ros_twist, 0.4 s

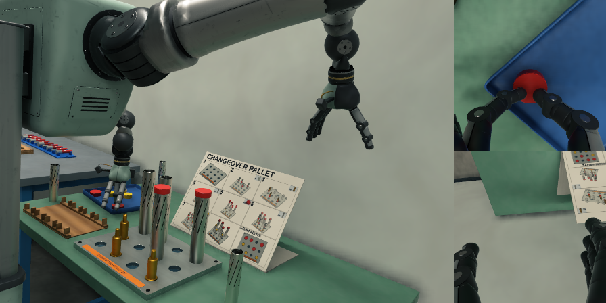R 562 -426 425, 35 0 -94, 1 100 0, 126, tips 0 -75 145, 23 74 147, 0 74 147, -23 74 147. L 460 359 37, 0 1 -100, 77 63 1, 7, tips 0 13 144, 23 -102 129, 0 -12 146, -23 -100 131. Base. Camera -347 -810 524, 76 63 -18, 65 -75 12

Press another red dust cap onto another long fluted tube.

right_twist: {linear: {x: 0.001, y: -0.001, z: -0.001}, angular: {x: 0.00, y: 0.00, z: 0.00}}
right_gripper: {position: 0.126}
right_thumb: {thumb_x: 0.000, thumb_y: 0.000, thumb_z: 0.000}
right_index: {index_x: 0.000, index_y: 0.000, index_z: 0.000}
right_middle: {middle_x: 0.000, middle_y: 0.000, middle_z: 0.000}
right_ring: {ring_x: 0.000, ring_y: 0.000, ring_z: 0.000}
left_twist: {linear: {x: 0.007, y: 0.007, z: 0.005}, angular: {x: 0.00, y: 0.00, z: 0.00}}
left_gripper: {position: 0.021}
left_thumb: {thumb_x: 0.000, thumb_y: 0.022, thumb_z: 0.002}
left_index: {index_x: 0.000, index_y: 0.000, index_z: 0.000}
left_middle: {middle_x: 0.000, middle_y: -0.017, middle_z: 0.001}
left_ring: {ring_x: 0.000, ring_y: 0.000, ring_z: 0.000}
cmd_vel: {linear: {x: 0.000, y: 0.000}, angular: {z: 0.000}}
